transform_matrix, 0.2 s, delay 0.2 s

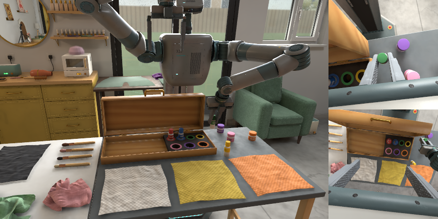R 405 -179 511, 0 0 -100, 0 100 0, 128. L 298 115 99, -42 0 -91, 0 100 0, 26. Base. Camera 1376 -341 600, -92 15 -36, 16 99 1
right matrix: -1.000 0.000 -0.002 0.405 0.000 1.000 0.000 -0.179 0.002 0.000 -1.000 0.511; gripper: 0.128
left matrix: -0.906 -0.004 -0.423 0.298 -0.003 1.000 -0.004 0.115 0.423 -0.002 -0.906 0.099; gripper: 0.026
base: 0.000 0.000 0.000

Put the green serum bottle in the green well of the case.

right matrix: -1.000 0.000 -0.001 0.405 0.000 1.000 0.000 -0.179 0.001 0.000 -1.000 0.511
left matrix: -0.906 -0.004 -0.423 0.302 -0.003 1.000 -0.004 0.112 0.423 -0.002 -0.906 0.100; gripper: 0.019
